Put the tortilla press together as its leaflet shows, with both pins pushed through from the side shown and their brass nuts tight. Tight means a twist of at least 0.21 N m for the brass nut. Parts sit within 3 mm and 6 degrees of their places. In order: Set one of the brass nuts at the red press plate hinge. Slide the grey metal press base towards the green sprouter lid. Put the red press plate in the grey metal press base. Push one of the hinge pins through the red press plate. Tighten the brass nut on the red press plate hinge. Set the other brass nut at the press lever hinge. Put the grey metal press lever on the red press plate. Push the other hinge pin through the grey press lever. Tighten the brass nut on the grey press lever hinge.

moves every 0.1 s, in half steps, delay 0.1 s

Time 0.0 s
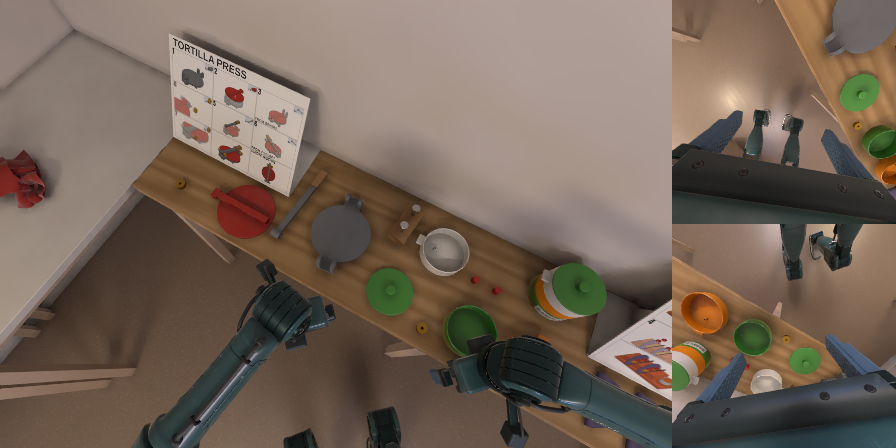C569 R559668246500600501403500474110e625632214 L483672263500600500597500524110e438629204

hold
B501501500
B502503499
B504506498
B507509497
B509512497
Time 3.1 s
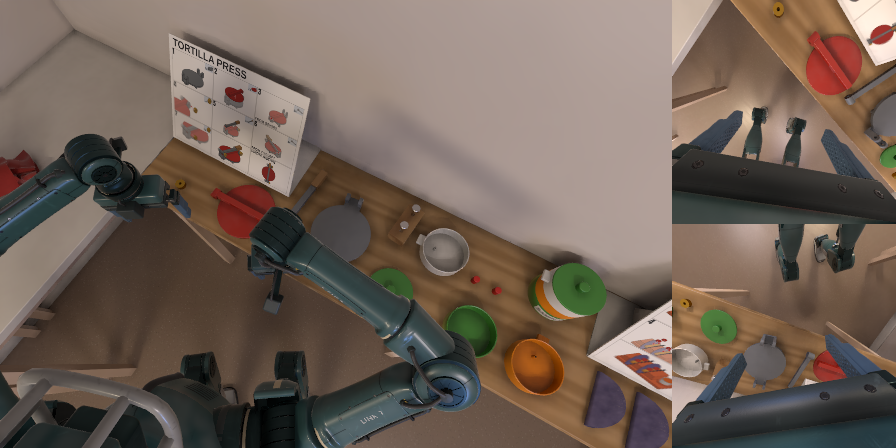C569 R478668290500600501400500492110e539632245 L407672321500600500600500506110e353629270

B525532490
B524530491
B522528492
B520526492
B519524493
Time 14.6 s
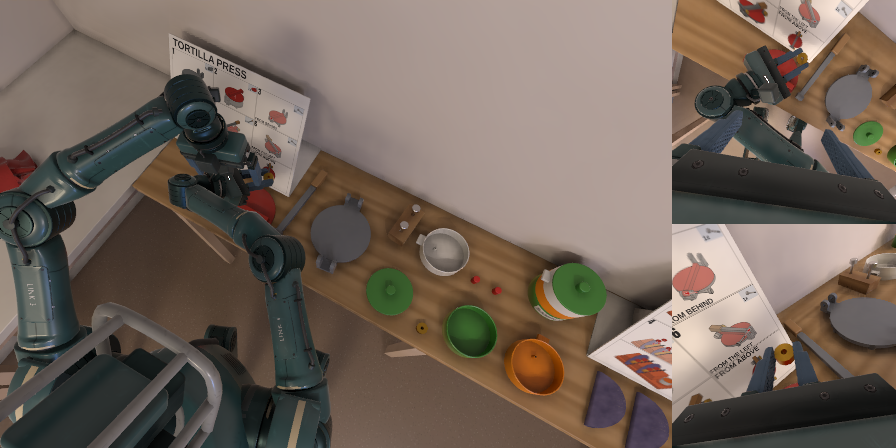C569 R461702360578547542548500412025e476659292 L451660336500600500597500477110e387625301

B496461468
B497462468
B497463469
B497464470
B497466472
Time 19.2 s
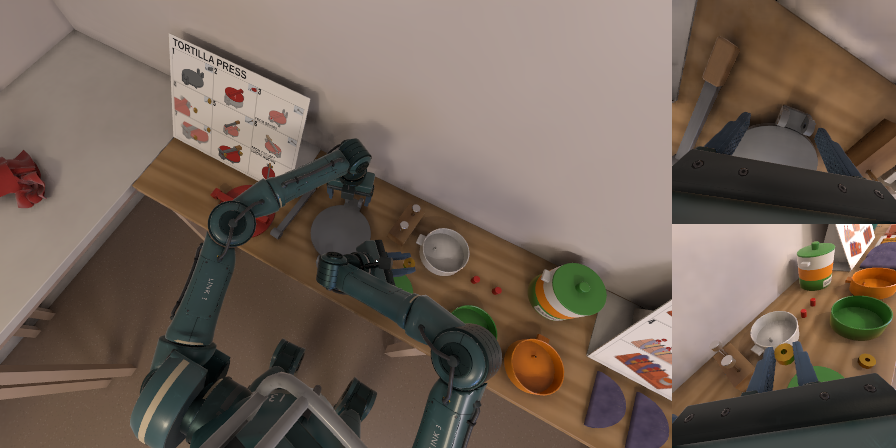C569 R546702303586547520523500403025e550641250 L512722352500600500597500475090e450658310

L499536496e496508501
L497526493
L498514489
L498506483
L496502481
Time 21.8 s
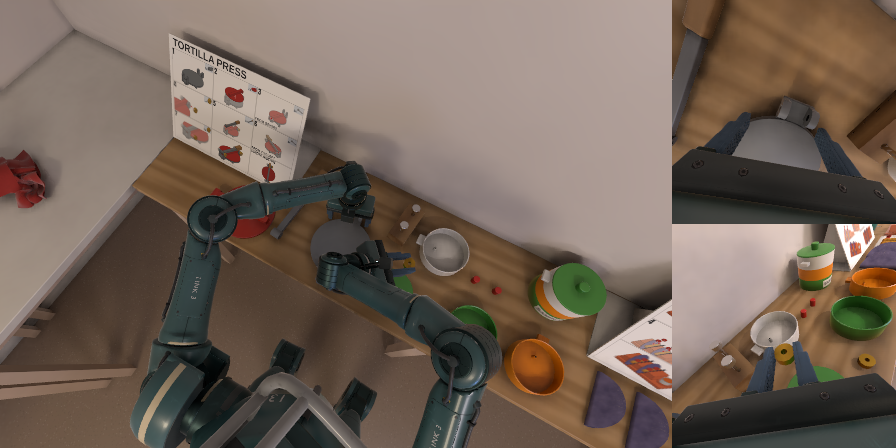C569 R546702303586547520523500403025e550641250 L512721338500600500597500475090e443653310

L483454511496512501460
L466464507491524504460
L446480504486538507468e477496503
L427494504481550510500e468502505
L417500504481556512500e466506507
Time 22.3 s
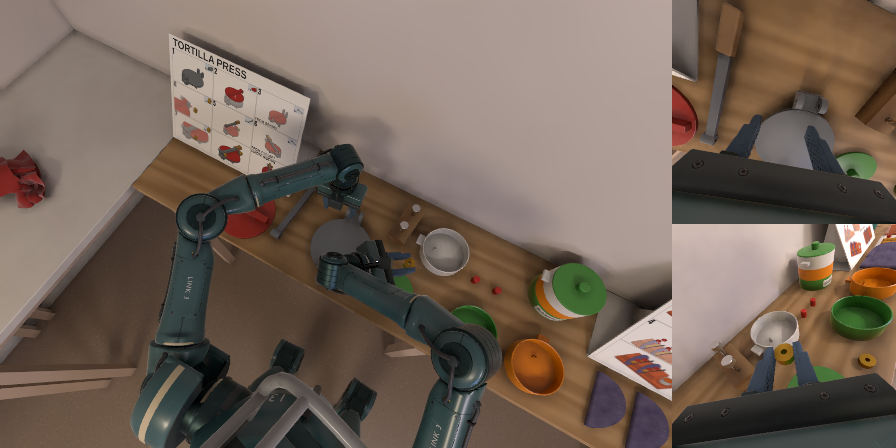C569 R546702303586547520523500403025e550641250 L503712340496600493589500455056e439650310

L411502504480558516500e468508505
L411502504481560518500e472506504
L413502505483560519500e471502502
L410502506487560522500e467498499
L409500510489558522500e467496499
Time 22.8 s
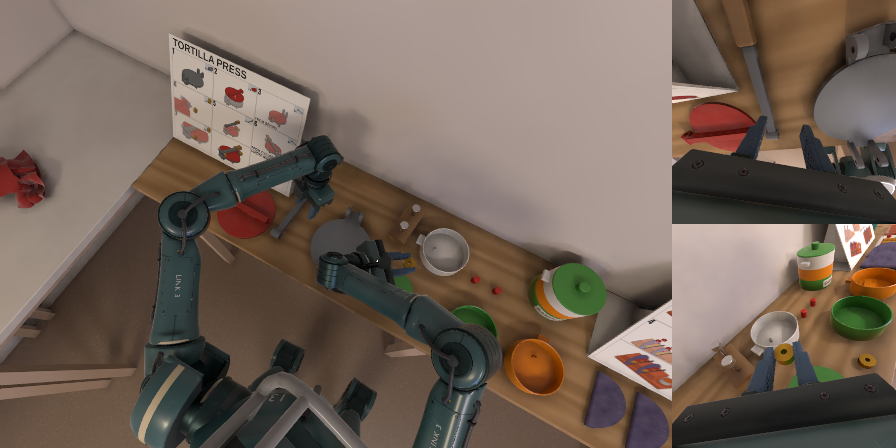C569 R546702303586547520523500403025e550641250 L480712342474595484553500415046e430652311

L409500510491558523500e466494498
L411500511493558523500e458492495
L411498513497558524500e453490491
L412498515499560524500e447488488
L414498515502560525500e442486485
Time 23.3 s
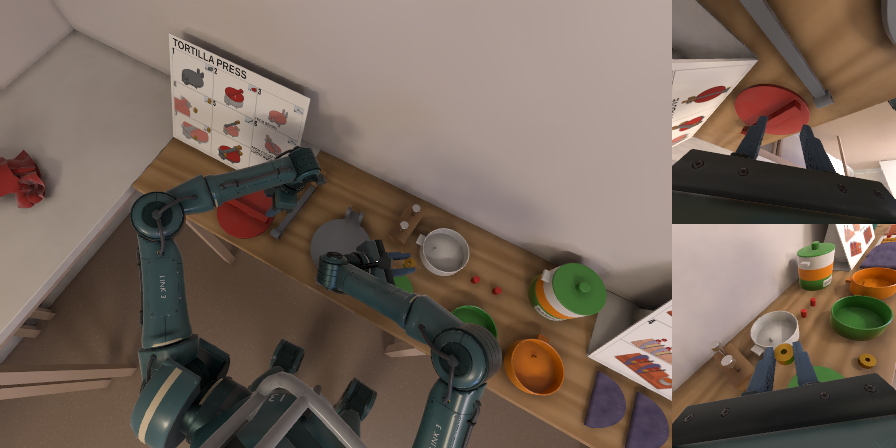C569 R546702303586547520523500403025e550641250 L455712345450587500501501400046e419650310

L419500514505556524500
L427506514505550522500
L440512513504542517500
L459520509504528511500
L479524503503514507500
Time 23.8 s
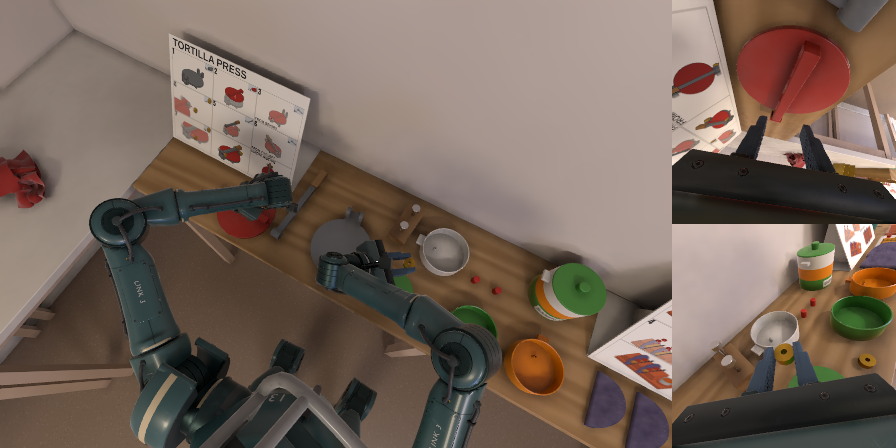C569 R546702303586547520523500403025e550641250 L436714349441576529456500410046e403649306

L491522502501506504500
L498516502
L500508500
hold
hold
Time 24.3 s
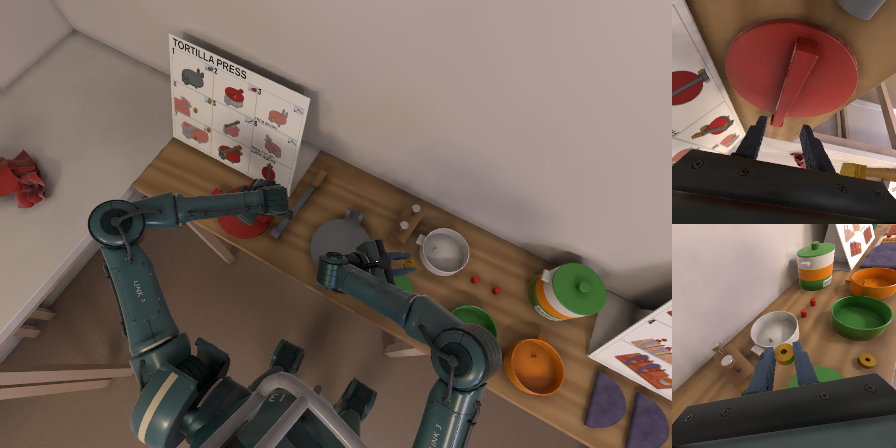C569 R546702303586547520523500403025e550641250 L435718349441574532453500412046e401651306

L502506500
L503514503500502500500
L505522505
L505526505498504500500
L503528503e501520506
L502526500e495522505
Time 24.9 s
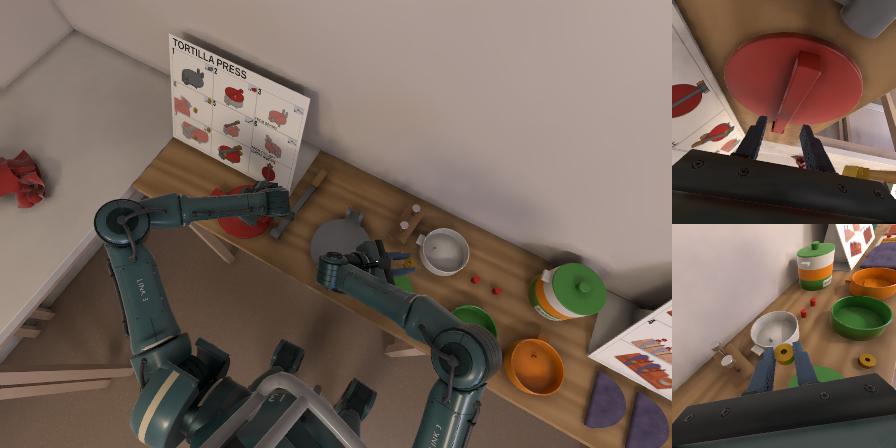C569 R546702303586547520523500403025e550641250 L435722350441574532451499413046e403652307

L500520500e497520505
L500514500e498506502
L500508500e498500500
L500504500
hold
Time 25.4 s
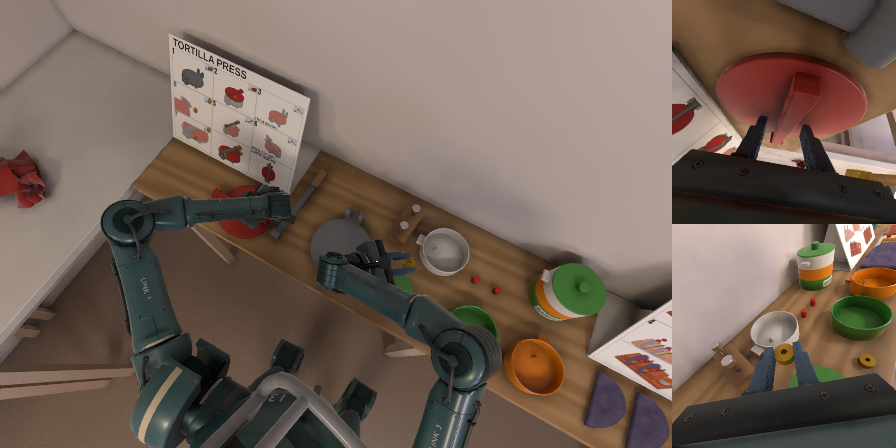C569 R546702303586547520523500403025e550641250 L436727350442574532451499413046e403656308

hold
L500502502500500500460
L500502502500500500460
L500502500500500500460
L500502500500500500465
hold
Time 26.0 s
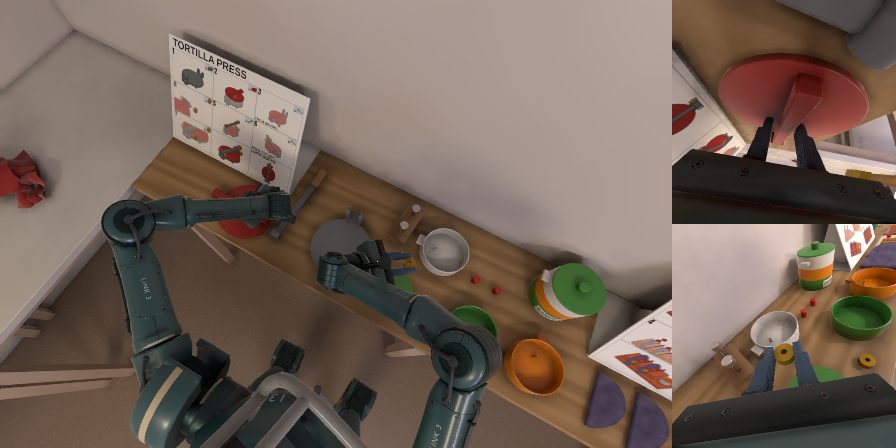C569 R546702303586547520523500403025e550641250 L436727350442574533451500413026e403656308

hold
hold
hold
R512496494 L500496500
R525490487 L500490500
R547480476 L500474500
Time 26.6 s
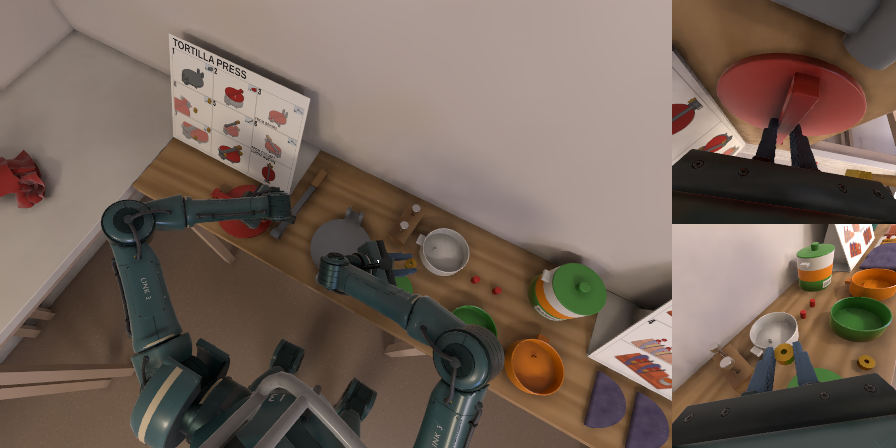C569 R548702302586547520523500403025e551640250 L436727350442574533451500413018e403656308

R565472466 L500458500
R580466455 L504446499502502500500
R587466452 L509442496500504500500
R582466453 L520442494502512500500
R575470458 L533444491502522500500
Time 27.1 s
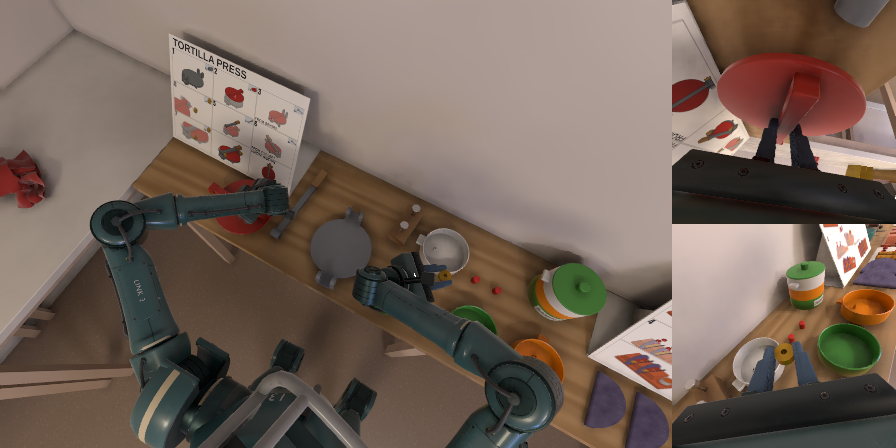C569 R567694293586547521523500403025e566633238 L436717350443575533449499414018e400653306

R554478469e535482453 L546452486502532502500
R535486479e519486470 L557456484502540500500
R517492489 L564462482502544500500
L564466480502546500500
L564470480502546500500e510480494
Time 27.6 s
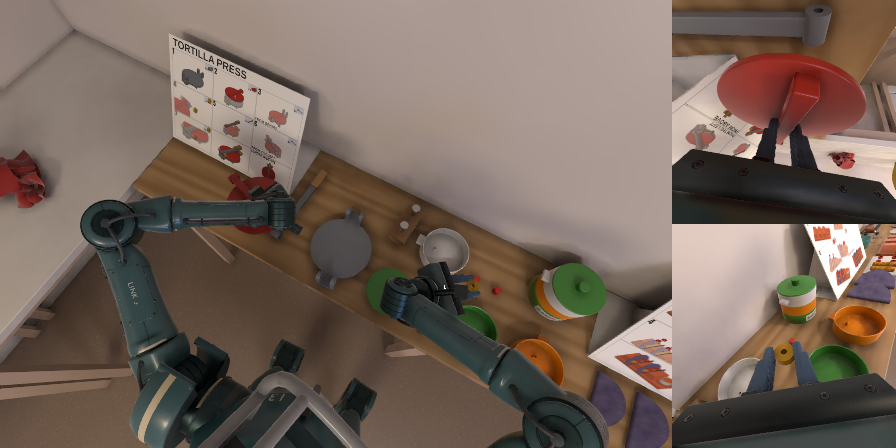C569 R577690287586547520523500403025e575629227 L450707346457575551423500436018e401648305

L564474480502544500500e512480494
L564478480502544500500e511484496
L567480478502546500500e509488498
L565484478502546500500e506494499
L565488476500544500500e508494500
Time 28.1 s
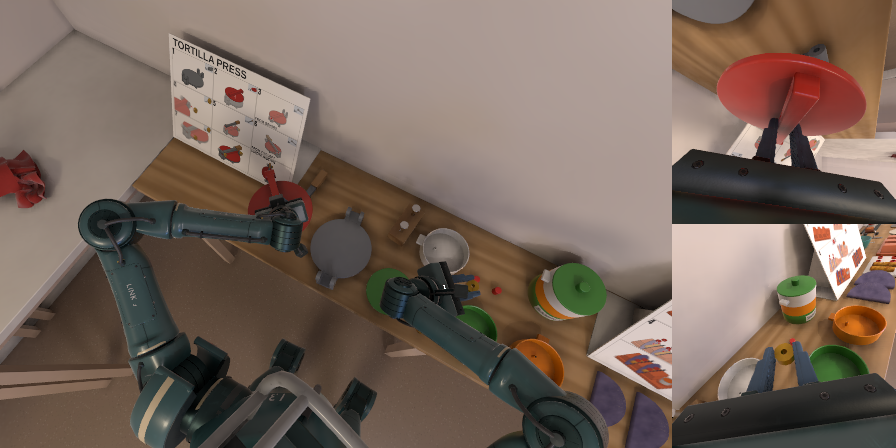C569 R577690287586547520523500403025e575629227 L467703341483574565403500474018e403644304

L565490476500544500500e510494500
L565494474502546500500e510494500
L563500473502546500500e510500502
L563504473502544498500e511504505
L561510475502540498500e513506507
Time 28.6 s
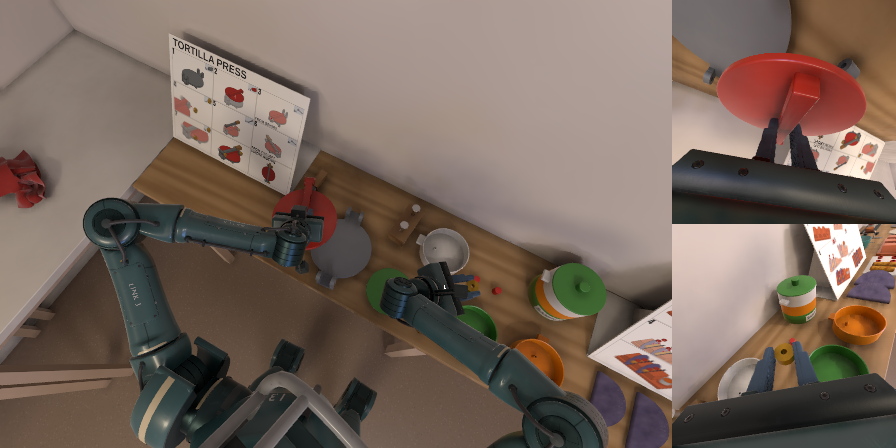C569 R577690287586547520523500403025e575629227 L484703335510574566401499516018e405644304

L554516478502536498500e517508508
L541522481500526500500e519510508
L526520485500514500500e517510508
L515516489e517506506
L508508492e514502503
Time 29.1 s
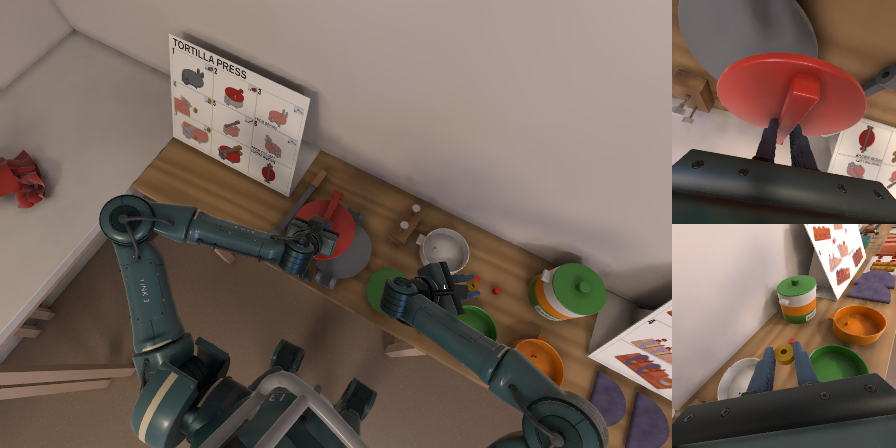C569 R577690287586547520523500403025e575629227 L496710330526574561408500539018e410646307

Le504500501
L500496498
L500492498502500498500
hold
L498492498
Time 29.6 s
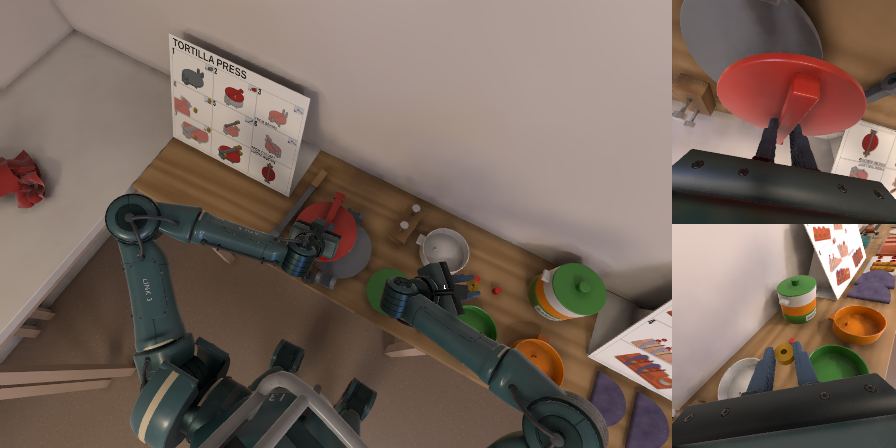C569 R577690287586547520523500403025e575629227 L497711330526574562408500539018e411647307

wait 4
R498498498
L499492496
hold
L498492498
hold
L503492497
L508494492
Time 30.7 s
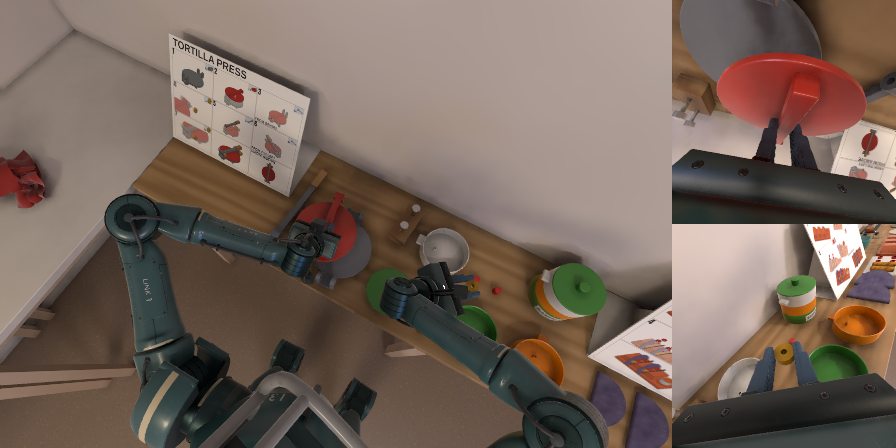C569 R577690287586547520523500403025e575629227 L496711330526574562408500539018e411647307

L516494483
L526496477
L531496474
L533498473
L528498476
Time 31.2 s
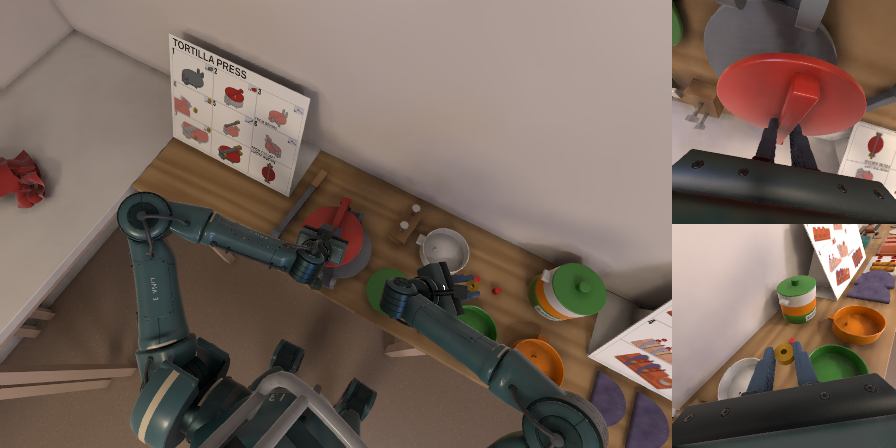C569 R577690287586547520523500403025e575629227 L502712326526574562408500539018e418646308

L523500479
L516500485
L508502492
L501502496
L498498498
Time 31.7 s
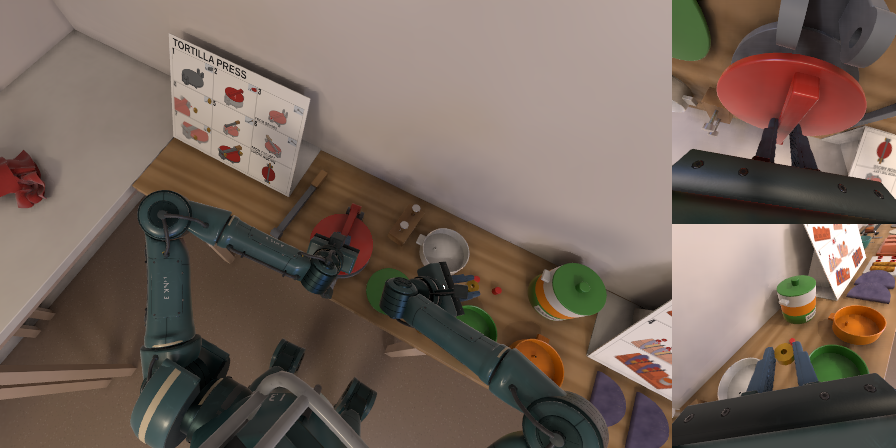C569 R577690287586547520523500403025e575629227 L507713322526574562408500539018e425646309

hold
hold
hold
L498494498502502498500
L497496495e498496498
L497498495e500496498
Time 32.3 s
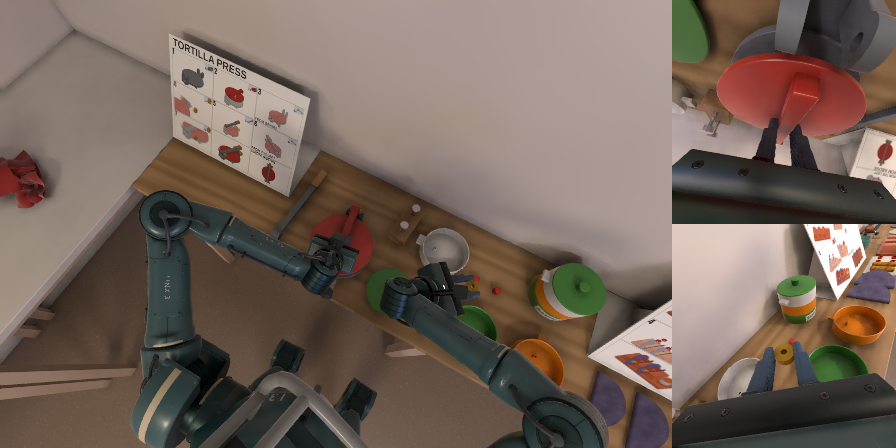C569 R577690287586547520523500403025e575629227 L507714322527574562408500540018e425647309

L499500496e502498498
L498502498e502502500
L498504498e502504500
L498504498e502502500
L498504498e504504501
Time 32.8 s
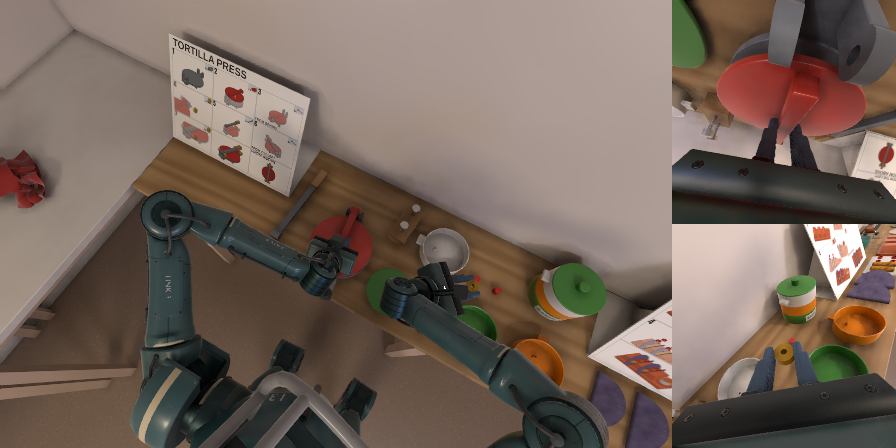C569 R577690287586547520523500403025e575629227 L507716321527574562408500540018e425647310

L498504498e504504501
L498504498e504504501
L498504498e502504500
L500502498e502502500
L499504496e504504501
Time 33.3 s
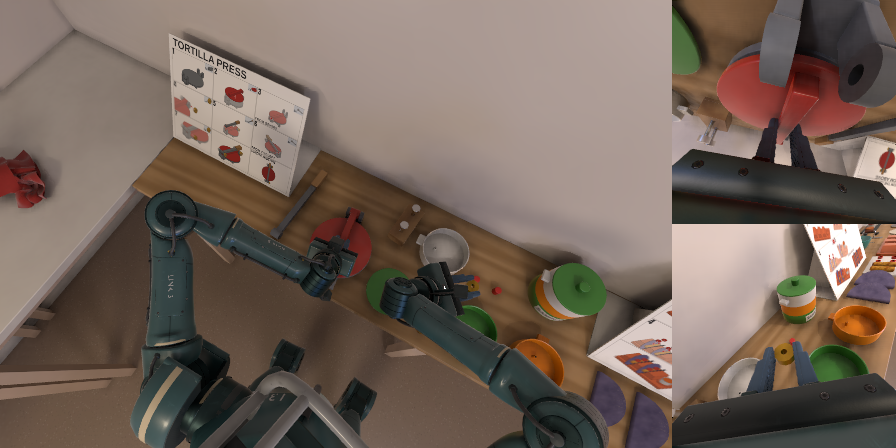C569 R577690287586547520523500403025e575629227 L507719321527574562408500540018e426649310

L498504498e504502501
L498506498e504504501
L500504498e504504501
L499504496e502504500
L498494498
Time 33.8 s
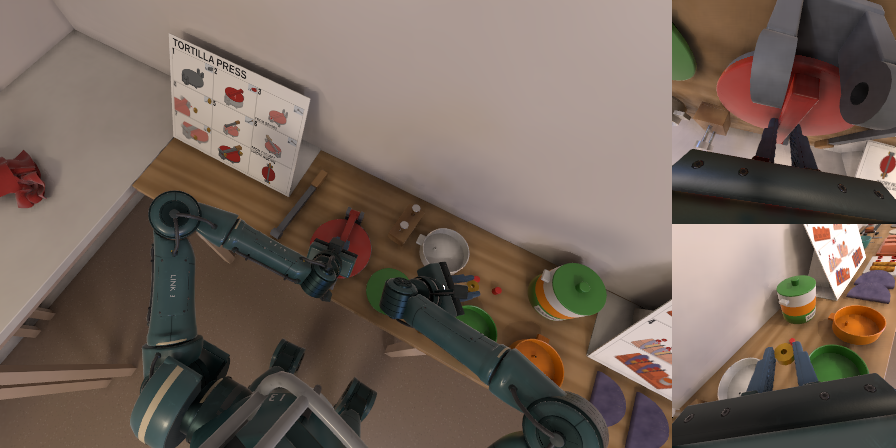C569 R577690287586547520523500403025e575629227 L507722321527574562408500540018e427650311

hold
hold
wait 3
L500492500
L502492502
hold
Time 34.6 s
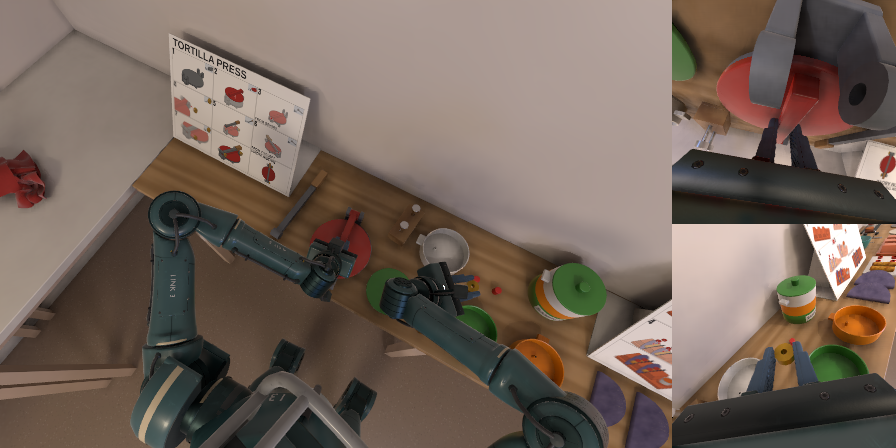C569 R577690287586547520523500403025e575629227 L507722321527574562408500540018e427650311

hold
hold
L500492500
L502492502
hold
hold
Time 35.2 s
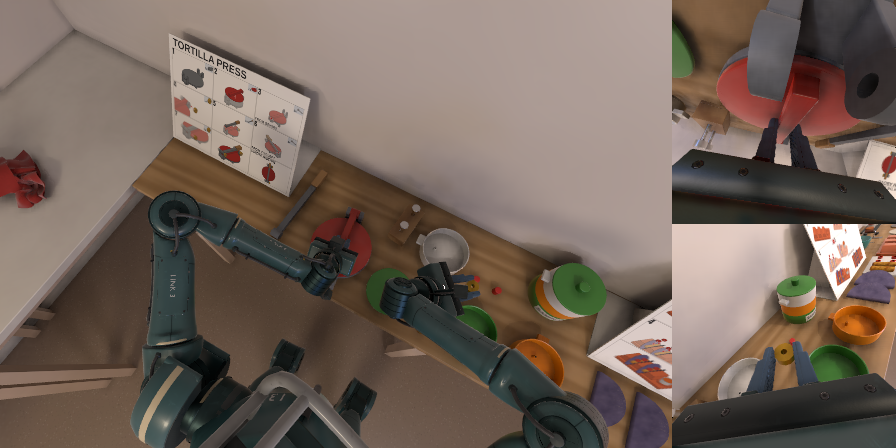C569 R577690287586547520523500403025e575629227 L507721323527574562408500540018e427650311

hold
L500498498500500500514
hold
hold
hold
hold
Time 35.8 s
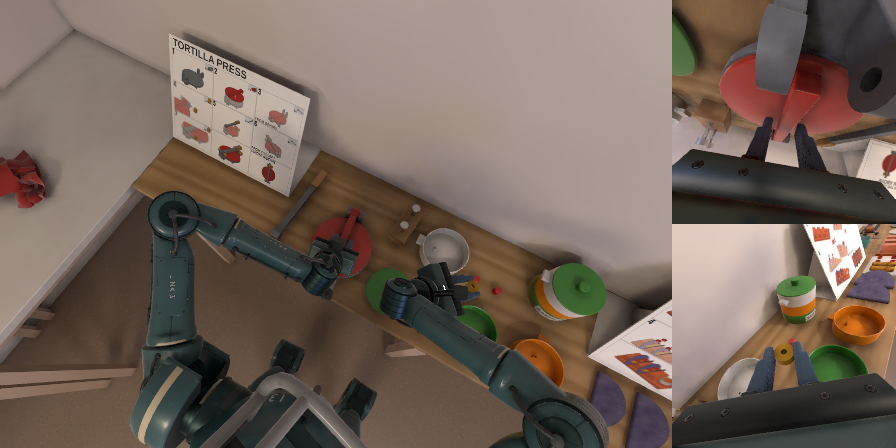C569 R577690287586547520523500403025e575629227 L507721322527574562408500540032e427650311

hold
L498502500
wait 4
L500502500
hold
hold
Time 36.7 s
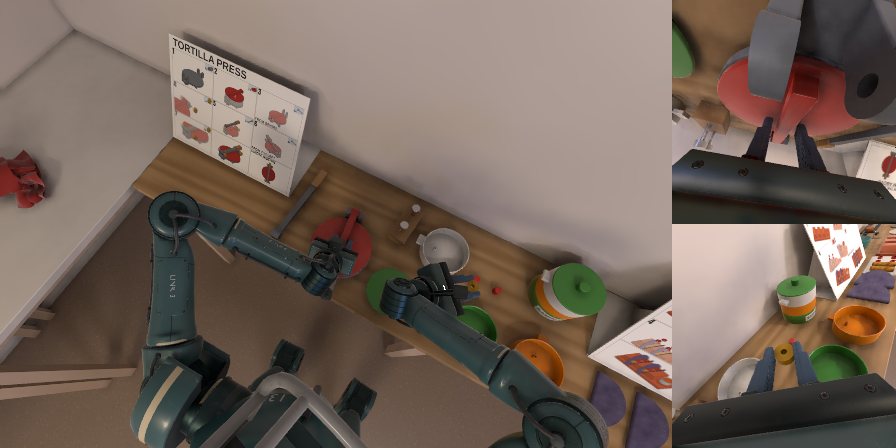C569 R577690287586547520523500403025e575629227 L507722322527574562408500540032e427650311

hold
R506500491 L500492500
R513500480 L500484500
R523500462 L500468498
R533498446 L502458498500500500506
R542498432 L514450501502498498500
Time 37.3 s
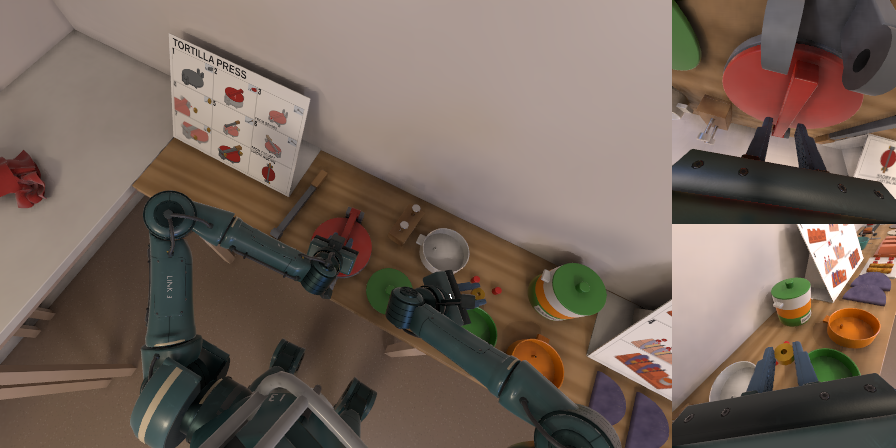C569 R581690281586547521523500403025e578629223 L507717322527574562408500540032e426649310

R548500425 L528452502504494499500
R551502421e541500417 L551456503507490497500
R548500423e538502414 L571464504511486496500
R543498430e534510415 L585470503513482495500
R539500439 L592474502513482495500
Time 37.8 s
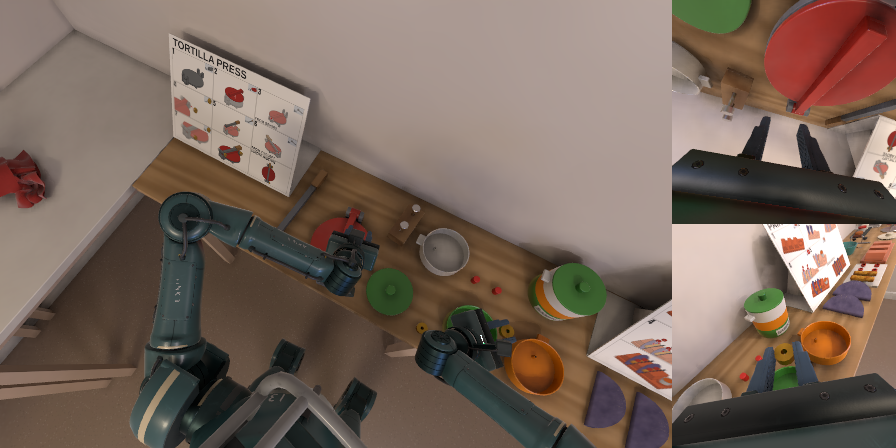C569 R593690261586547521523501403025e589629202 L520706323523569569405500532038e436643308

R529500455 L593474505515482497500
R519500471e519520461 L589474506515482497500
R509500488e512516484 L576484507513484497500
L561496510511488496500
L540510513507494497500
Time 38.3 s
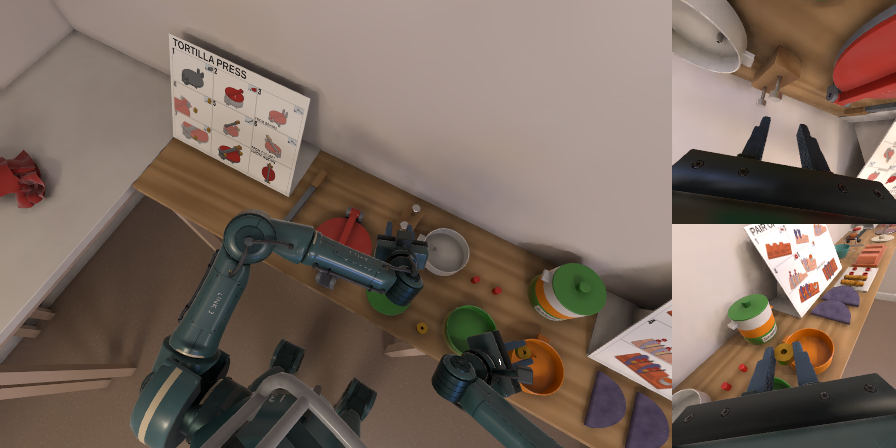C569 R599690252586547520523500403025e595633189 L543700325513560579401500516038e463644299

L520516513504498499500
L508516510
L503510507500500500500
L501508504
hold
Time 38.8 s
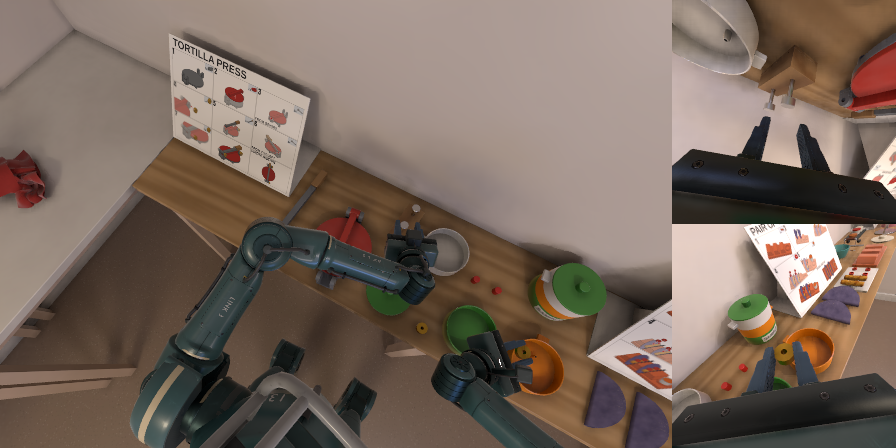C569 R599690253586547520523500403025e595634189 L547703327512558581401500514038e470648297

hold
hold
L500506502
L501514506
L501524513e506508499
L503528515
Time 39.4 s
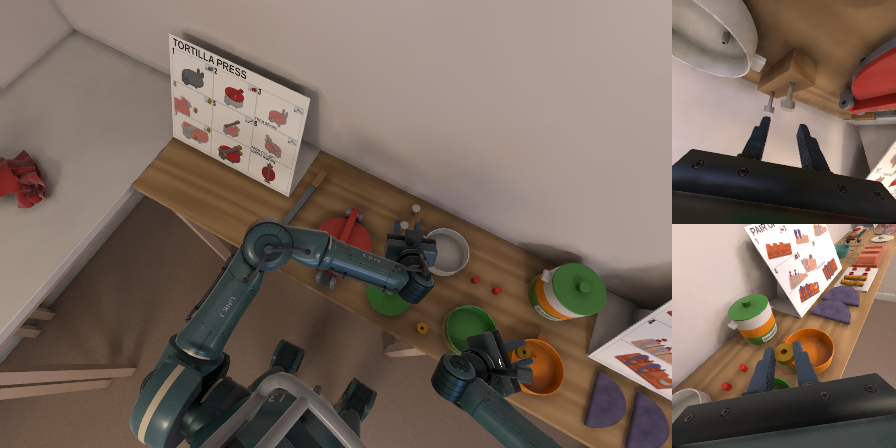C569 R599690253586547520523500403025e595634189 L547705328512558581401500514038e470649298

L501524513
L502520509
L501512506
L502506502
L500502502
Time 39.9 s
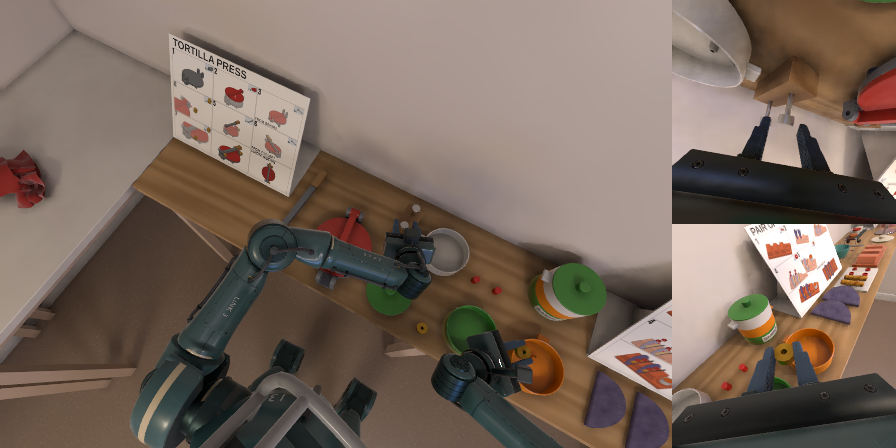C569 R599690253586547520523500403025e595634189 L547711331512558581401500514038e471652298

hold
L500500500500500500462
hold
hold
hold
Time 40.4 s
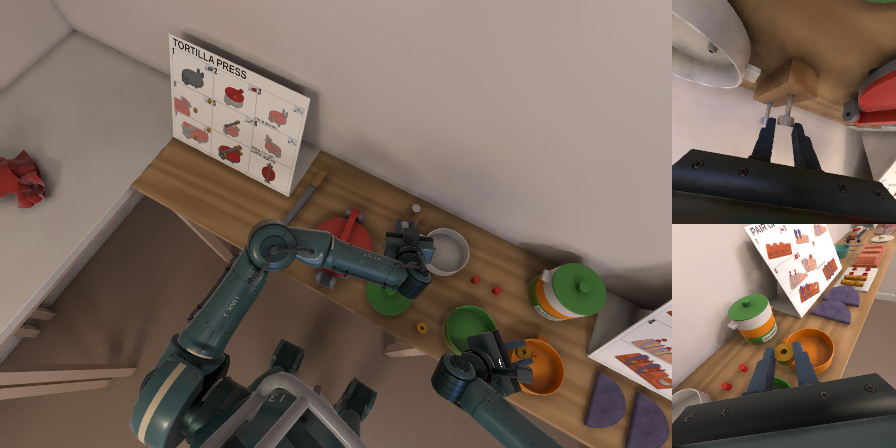C569 R599690253586547520523500403025e595634189 L547711331512558581401500514022e471652298

hold
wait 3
R490502510501500506500 L500492500
R481506522499500514500 L500482500
R464512543501500525500 L498468500
R447518560501498533500 L498456500
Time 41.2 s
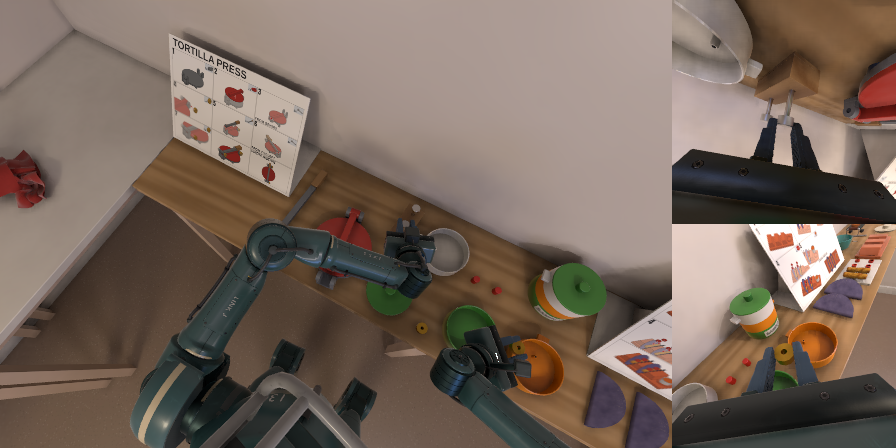C569 R596691256583552520523502403025e595633190 L547709331512558581401500514021e471652298

R434524573503498542500e486494554 L491446504
R428524580506500546500 L480442508
R424524583507500549500 L460444515
R421524585509500549500 L441450524498500500500
R423522585512502548500e492518552 L425464530492496498500e423468523
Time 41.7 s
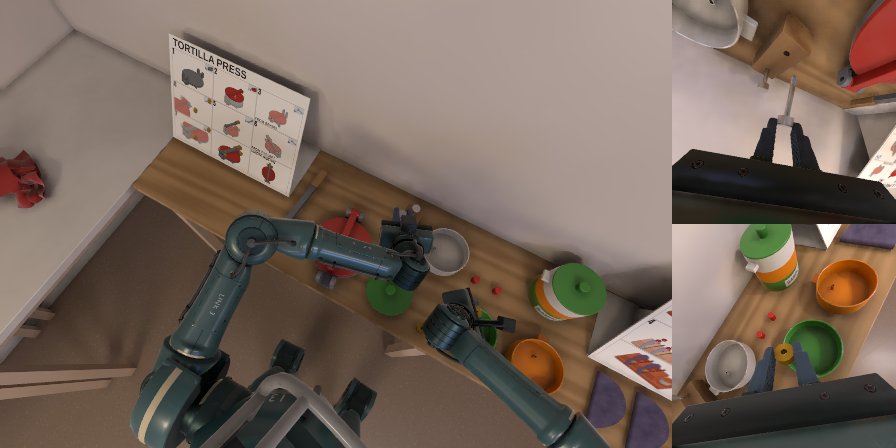C569 R578697276556580523520514403025e592633205 L541695333512558581401500514021e464644299

R423520587513504550500e490520551 L415476532484494498500e412476525
R423520585514506548500 L413490529471490493500e408494526
R423520585516508547500 L418502526459486489500e410508527
R423518587518508547500 L425512522451480483500
R425516587520510548500 L432518517448478478500
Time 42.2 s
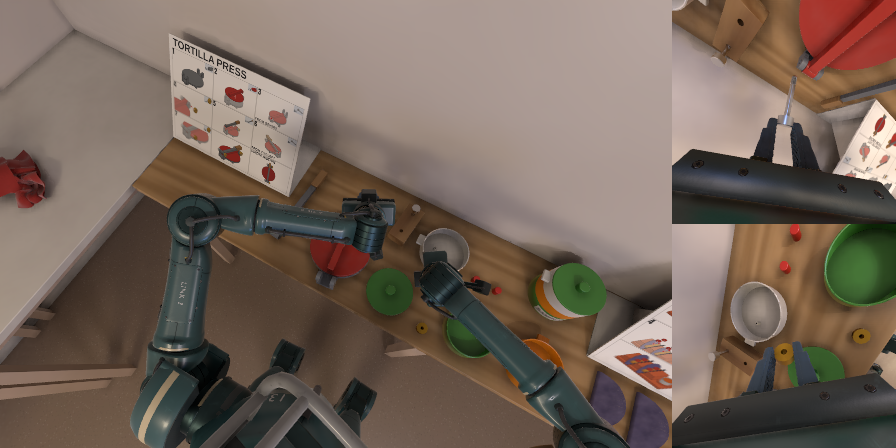C569 R557702298518593531505531405025e589640219 L520691341510575565401509505021e441640306

R425516587522512548500 L439522515449476474500
R424514589522514546500 L441524515449476470500
R427514586523514544500 L443528516453474465500
R430516582523514542500e485540540 L445530514456472461500e417544504
R443520569519512535500 L449530515461470462500
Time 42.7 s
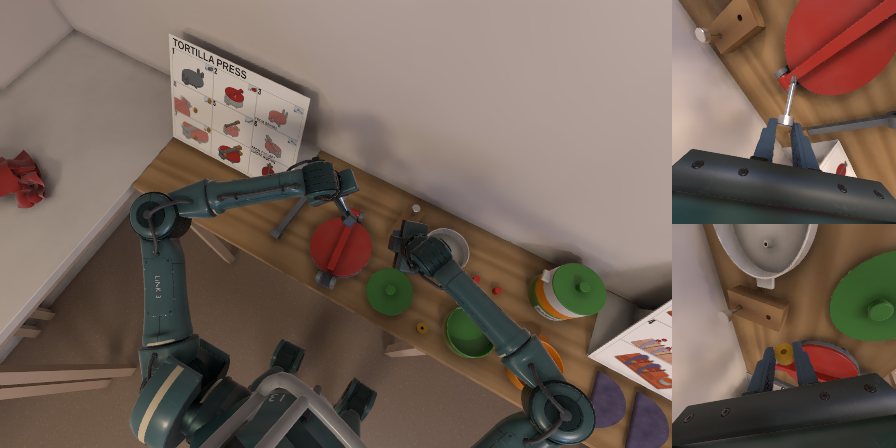C569 R537706321484586548478544413025e586651231 L504697345524593529409532473021e420651310

R460526550515510526500 L451530516464468461500
R479530530511506515500 L453536518467466458500
R491530514505504507500 L455540518471466456500
R497524503502502502500 L457542519475466457500
R500516500 L459546519477466458500
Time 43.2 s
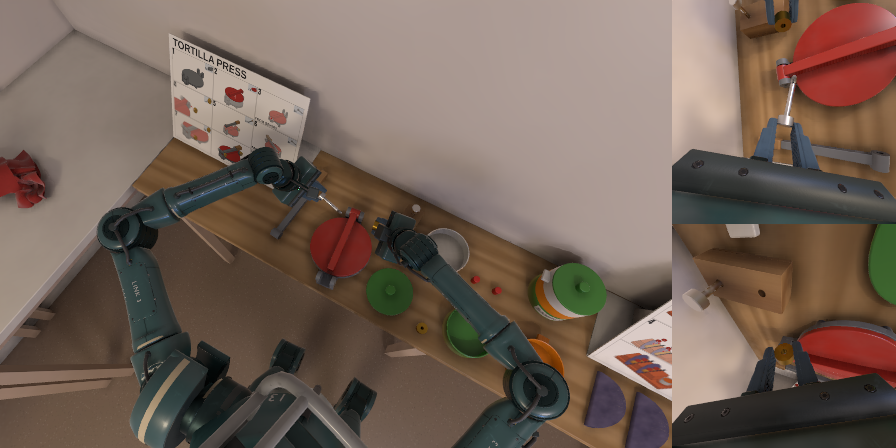C569 R529713331473578557464547419025e584659237 L491706349552584512439547437021e398664308

L468550515481472465500
R502502500 L479548510487480475500
L495542503493488486500e486516491
L504536499e495506497
L507524497e502506502
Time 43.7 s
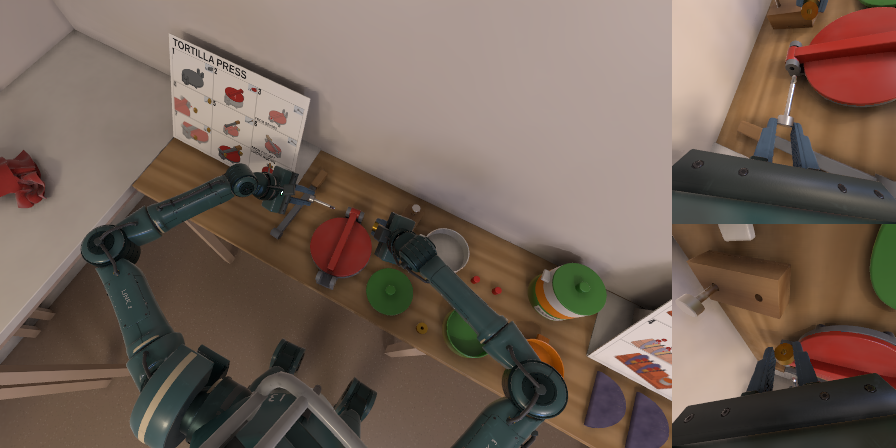C569 R529714331474578557465547419025e584660238 L486719352569571514465550420021e385674302

L505516497500500500500e502506500
L502506498
hold
L500500500
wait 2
L506502501
L511504505500500498500
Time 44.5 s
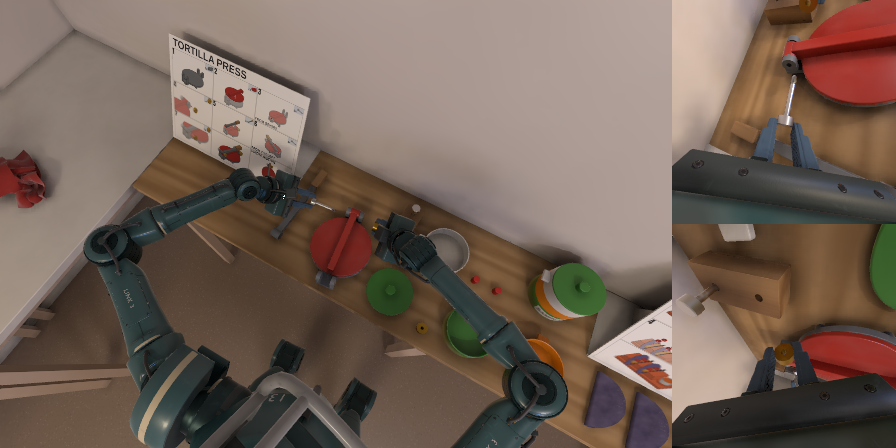C569 R529714331474578557465547419025e584660238 L486722352569571514465550420021e386675302

L519506506
L523506507500500498500
L521506505500500498500
L516504502
L511502498500500498500
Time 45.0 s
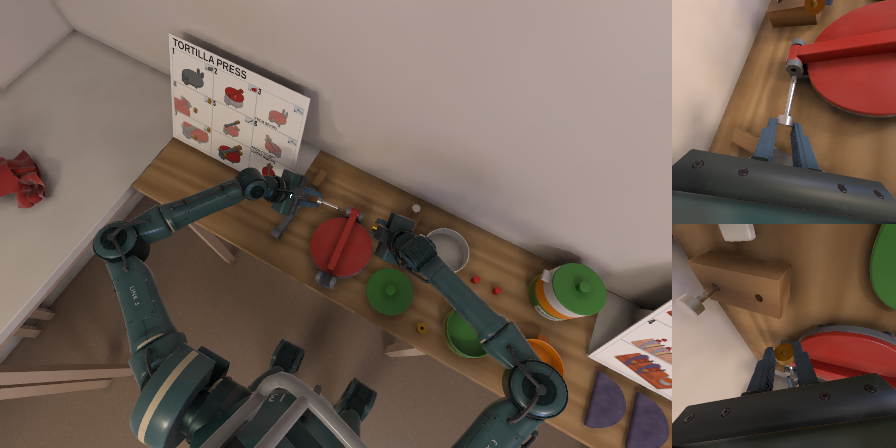C569 R529714331474578557465547419025e584660238 L491723353570570514466550421021e390676304

hold
hold
L500500500
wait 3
L502500498498500500500
L504500499
L509498498
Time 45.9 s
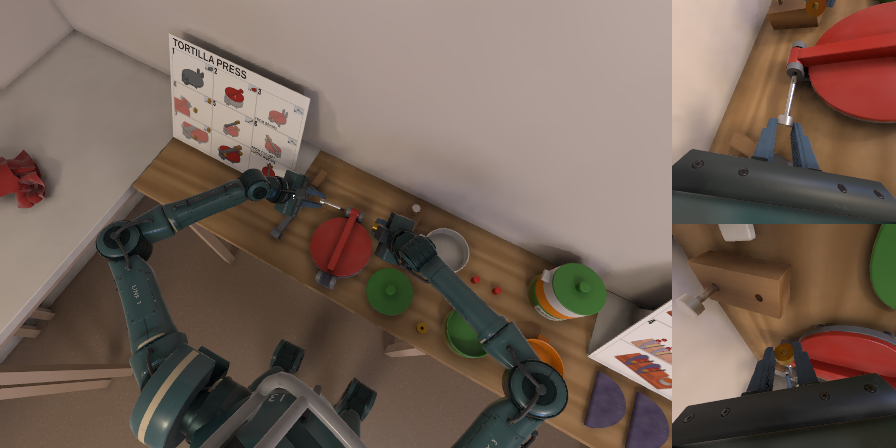C569 R529714331474578557465547419025e584660238 L493723353570570514466550420021e391676305

L509498498
L509498496
L509500496
L512500494
L512500494e507492506
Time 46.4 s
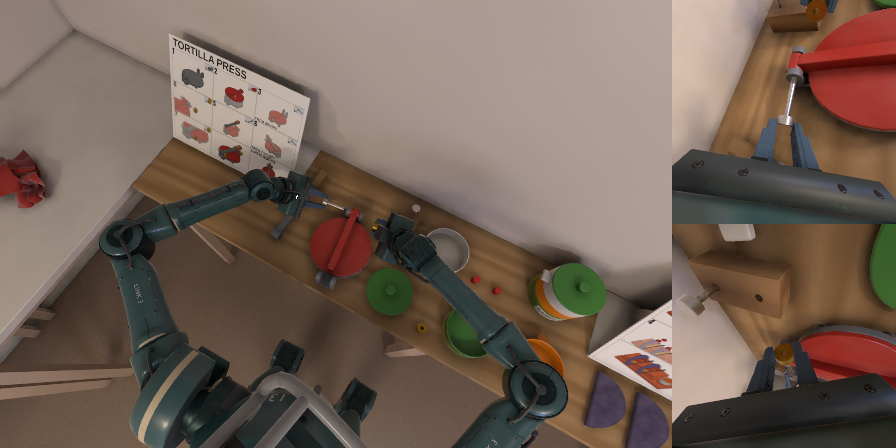C569 R529714331474578557465547419025e584660238 L495723352570570514466550420021e392676306

L509500496
L509498496
L509498496
L512498494
L500500500500500500500
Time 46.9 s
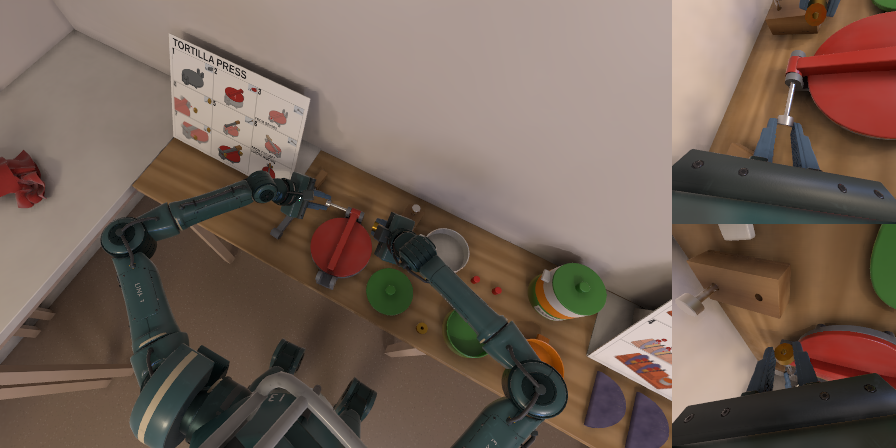C569 R529714331474578557465547419025e584660238 L497723352570570514466550420021e393675306

hold
hold
hold
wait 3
L500498498500498500500
L499496494500494502500
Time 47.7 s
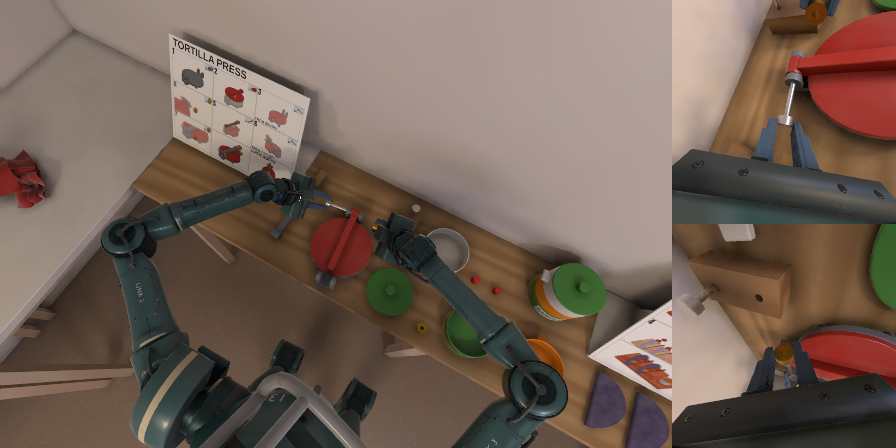C569 R529714331474578557465547419025e584660238 L497724352570570514466550420021e393675306

L499498494500490502500
L499500494498490498500
L501506496496494491500
L504508501493504484500
L507508504495514487500
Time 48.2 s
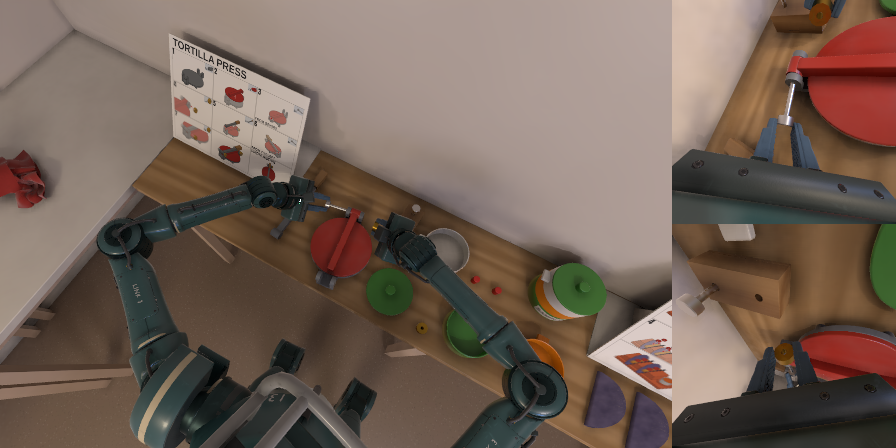C569 R529714331474578557465547419025e584660238 L496724350570569518473549417021e392675306

L508504508497520493500
L509498506503520503500
L509492506508516512500
L504488501509506516500
L501488496508496518500
